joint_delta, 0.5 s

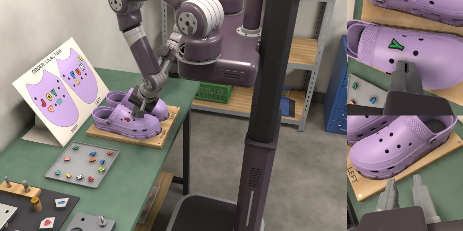R joints 34 44 71 70 -95 -44 -13, 329 -183 141, 28 65 -70, 94 -33 7, 24. L joints -19 55 54 99 -4 -61 -67, 326 83 117, 48 -23 -85, -88 -7 -47, 3. Torso joints 933. Base. Camera -174 1099 903, 26 -77 -58, -95 -31 -1

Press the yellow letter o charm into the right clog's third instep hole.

R498499499500501501502500 L562510493483426500497503 B500500500
